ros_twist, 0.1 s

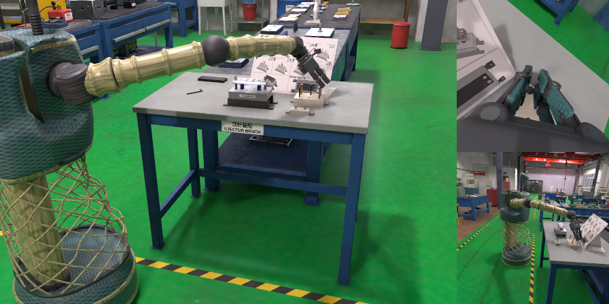R 1097 -591 105, 52 -38 -77, -58 -81 1, 14. Base. Camera -621 -1765 706, 62 66 -42, 72 -69 -3

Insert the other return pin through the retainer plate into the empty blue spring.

twist: {linear: {x: -0.001, y: 0.001, z: 0.069}, angular: {x: 0.00, y: 0.00, z: 0.00}}
gripper: {position: 0.000}
cmd_vel: {linear: {x: 0.000, y: 0.000}, angular: {z: 0.00}}
